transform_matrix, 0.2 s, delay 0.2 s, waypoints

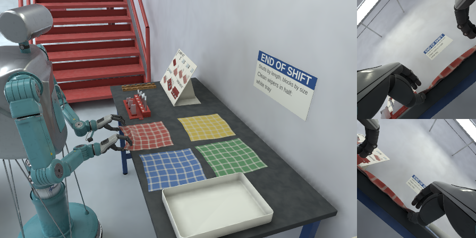R 428 -98 20, 85 0 -53, 53 0 85, 19, tips 15 30 124, 21 63 125, 4 64 125. L 429 105 21, 85 0 -53, -53 0 -85, 21, tips 16 -29 124, 21 -65 125, 5 -65 125. Base. Camera 274 -1277 834, 29 82 -49, 95 -32 2
right matrix: -0.001 0.534 0.845 0.428 1.000 0.003 -0.001 -0.098 -0.004 0.845 -0.534 0.020; gripper: 0.019; thumb: 0.015 0.030 0.124; index: 0.021 0.063 0.125; middle: 0.004 0.064 0.125
left matrix: 0.002 -0.528 0.849 0.429 -1.000 0.000 0.003 0.105 -0.001 -0.849 -0.528 0.021; gripper: 0.021; thumb: 0.016 -0.029 0.124; index: 0.021 -0.065 0.125; middle: 0.005 -0.065 0.125
base: 0.000 0.000 0.000

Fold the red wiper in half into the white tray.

right matrix: -0.001 0.534 0.845 0.425 1.000 0.004 -0.002 -0.098 -0.004 0.845 -0.534 0.016; gripper: 0.011; thumb: 0.015 0.034 0.124; index: 0.022 0.059 0.125; middle: 0.004 0.059 0.125
left matrix: 0.002 -0.528 0.849 0.426 -1.000 0.000 0.003 0.106 -0.001 -0.849 -0.528 0.016; gripper: 0.012; thumb: 0.015 -0.033 0.124; index: 0.021 -0.059 0.125; middle: 0.005 -0.058 0.125
base: 0.001 0.000 0.000
